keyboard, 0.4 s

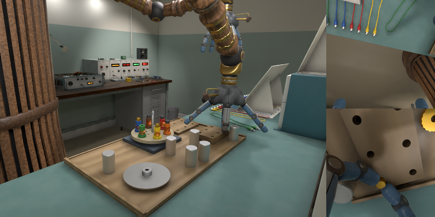R 245 296 793, 0 100 0, 23 0 97, 12, tips 0 -16 163, 146 0 158, 0 16 163, -146 0 157. L 303 -8 1148, 0 100 0, 31 0 -95, 195, tips 0 110 179, 110 0 179, 0 -110 179, -110 0 179. Camera 330, 1 26 96, 100 -3 0

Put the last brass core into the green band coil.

R> x12 thumb 0 3 -4 index -7 0 6 middle 0 -7 -7 ring 8 0 6
